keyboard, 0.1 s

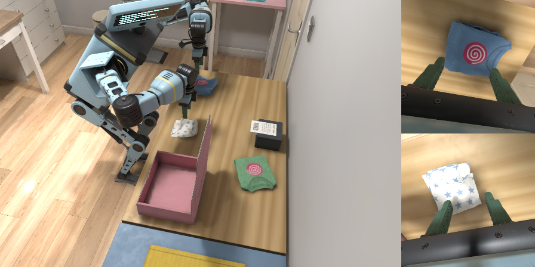R -30 948 1074, 0 100 0, 22 0 98, 57. L 25 891 1355, 5 100 -1, 22 -1 97, 79. Base. Camera 1813, 3 71 70, 100 -4 0

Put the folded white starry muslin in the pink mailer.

R> w1 q1 x8 L> d1 f5 s5 i1 x8
